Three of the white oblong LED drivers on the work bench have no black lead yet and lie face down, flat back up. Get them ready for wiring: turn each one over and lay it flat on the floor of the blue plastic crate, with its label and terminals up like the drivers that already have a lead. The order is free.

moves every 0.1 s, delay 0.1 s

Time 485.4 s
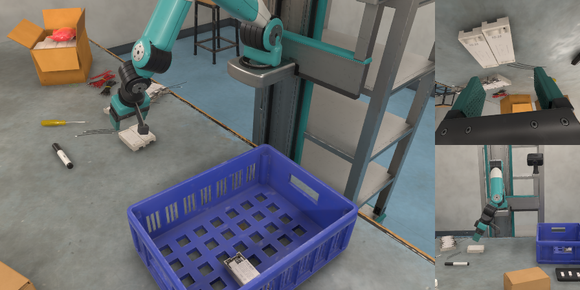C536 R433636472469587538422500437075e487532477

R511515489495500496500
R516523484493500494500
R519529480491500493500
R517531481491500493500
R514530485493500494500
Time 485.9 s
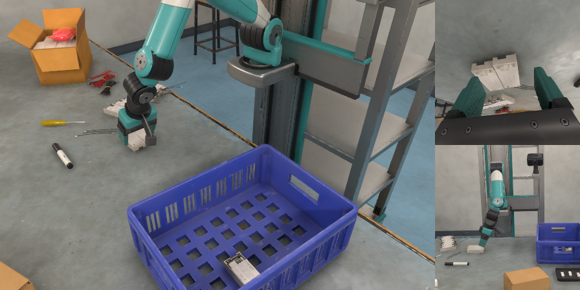C536 R440648464479594526422500437075e484536474

R506525494496500496500
R498518504498500499500
R491509512500500501500
R488503515502500502500
R488499514504500503500
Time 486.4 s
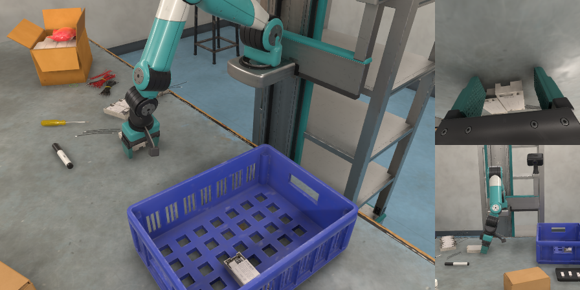C536 R439657466480595524422500437075e480541474

R492498510505500504500
R496498505506500505500
R498499502506500505500
R500499500505500504500
R501499499504500503500
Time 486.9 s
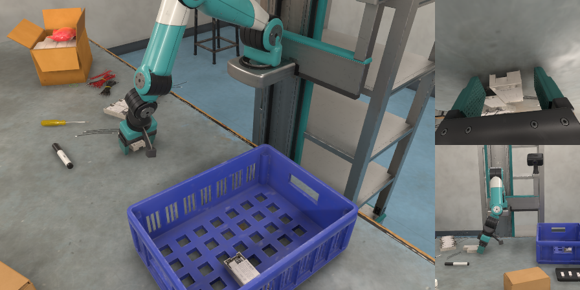C536 R437656469473590533422500437075e481543471

R500499499503500502500
R500500500501500501500
hold
R500500500500500500460
R500500500500500500460
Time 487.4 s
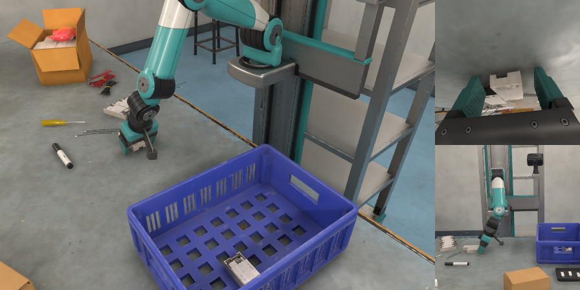C536 R437656469472589535422500437065e482544470

R500500500500500500460
R500500500500500500460
R500500500500500500490
R500500500500500500490
R500500500500500500490
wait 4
R501489500
R501476500
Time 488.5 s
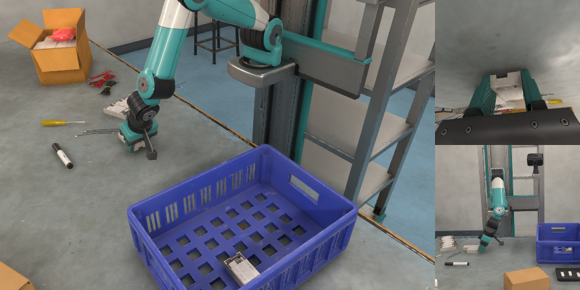C536 R437656469472589535422500437040e482543470

R502464500498500498500
R504459500497500496500
R509460500493499493500
R514468499489499489500
R517482500488499487500
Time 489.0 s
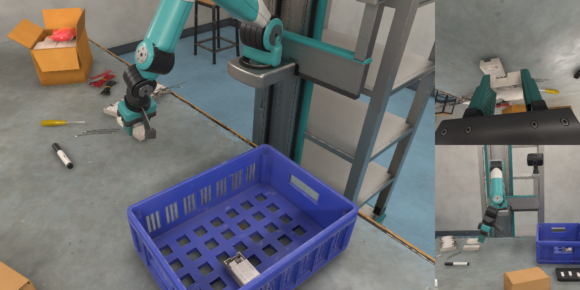C536 R440637468478594528423501436040e489526482

R517494500487499487500
R517500499486499487500
R517501499486500486500
R517501499486499486500
R517500499486499486500
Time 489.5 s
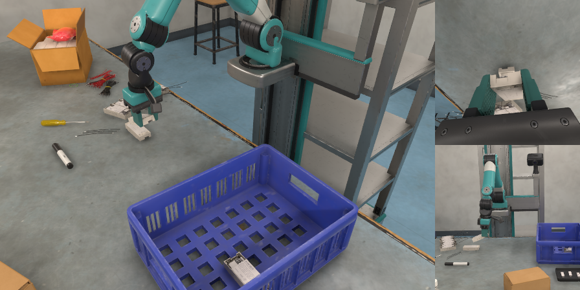C536 R449634468501600504424504435040e487521493

R517500499486499487500
R517500499486499487500
R517500499486499487500
R517499500486499486500
R516499500486500487500
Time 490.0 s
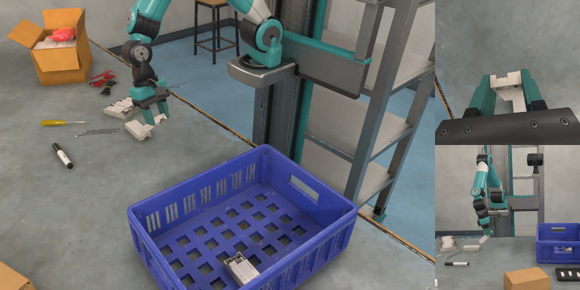C536 R458633467525595480427504432040e481522502

R516499499486500487500
R517499499485499487500
R517500500485499487500
R517500500486499487500
R517500500486499487500
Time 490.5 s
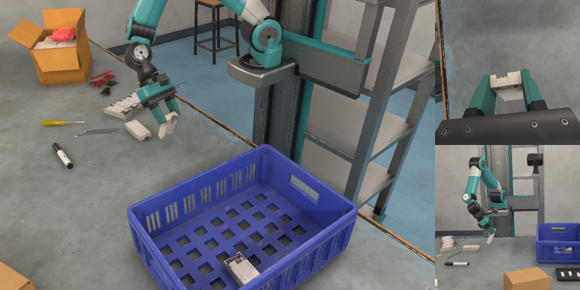C536 R467633467546578457429503430040e471529509

R517501500486500488500
R518502501486500488500
R517501500487500489500
R514501501489500490500
R511502501492499493500
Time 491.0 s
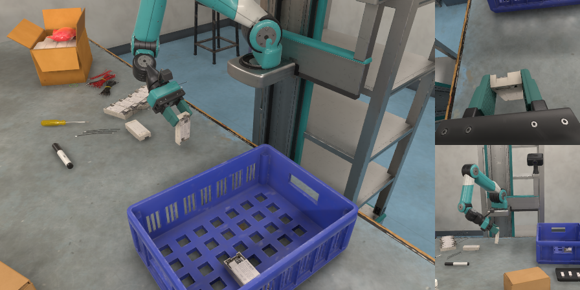C536 R476633467560554441430501429040e461540515

R508503501494499495500
R505501500497500497500
hold
hold
hold
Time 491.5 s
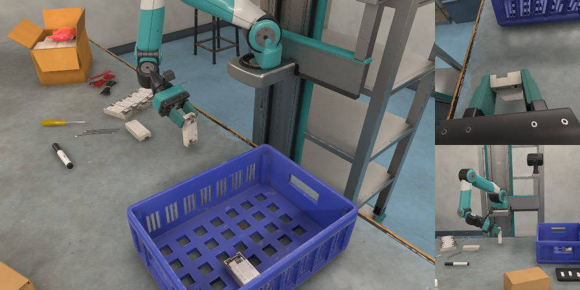C536 R479634467564545438430500429040e459544516

R500505500
R500510500
R500511500
R500508500
hold
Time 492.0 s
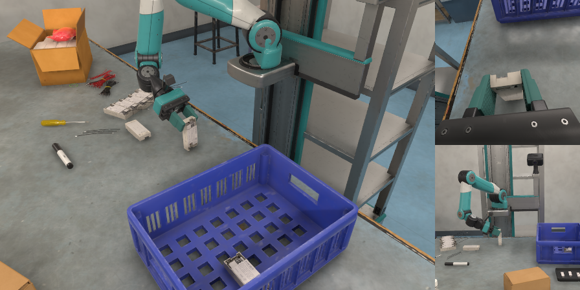C536 R479638467564545438430500429040e457547516

R500502500500500500524
hold
hold
hold
R500500500501500501500
